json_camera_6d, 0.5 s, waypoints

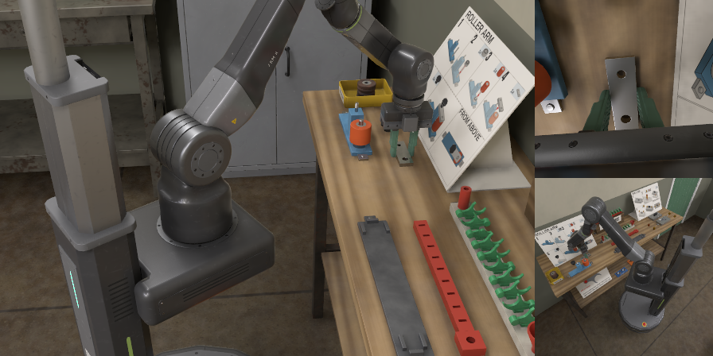R 321 -65 1637, 1 83 56, 100 -5 5, 31. Base. Camera 888, -2 -83 -56
{"arm": {"position": [0.321, -0.065, 1.637], "rotation": [-0.068, -0.560, 0.826, 0.998, -0.048, 0.049], "gripper": 0.031}, "base": [0.000, 0.000, 0.000]}

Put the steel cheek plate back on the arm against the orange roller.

{"arm": {"position": [0.319, -0.122, 1.599], "rotation": [-0.067, -0.559, 0.826, 0.998, -0.047, 0.050], "gripper": 0.022}, "base": [0.000, 0.000, 0.000]}
